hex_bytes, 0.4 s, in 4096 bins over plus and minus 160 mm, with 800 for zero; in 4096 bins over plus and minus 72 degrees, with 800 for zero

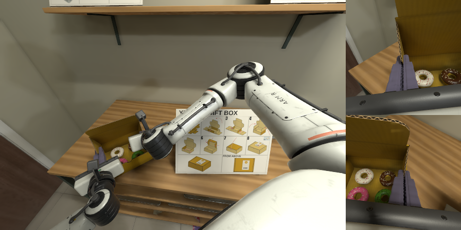R -140 406 366, -39 61 69, 88 3 47, 2. L -312 432 289, -54 27 80, 82 -3 57, 2. Base. Head -29 39. Camera 1374, 0 63 78, 100 0 0

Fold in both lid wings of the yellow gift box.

6A984D7DF8339377AEE3E7027E07917AF93F83CFFF800800800800800
